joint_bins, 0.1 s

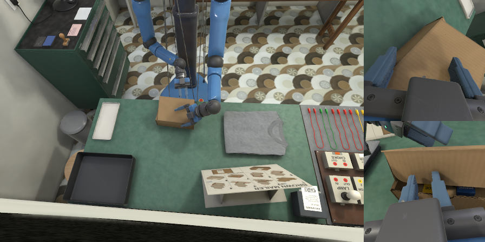R joints -48 -10 112 -51 -46 53, 479 45 107, 93 20 -32, 21 -98 1, 26. L joints 0 28 72 54 -95 -37, 609 38 106, 3 -81 -59, -71 -43 55, 90. Torso joints 653. Base. Camera 1107 158 1088, -43 -10 -90, -11 99 -6

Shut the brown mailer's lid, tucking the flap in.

128 128 128 128 128 128 71 128 128 128 128 128 128 244 128 128 128 128
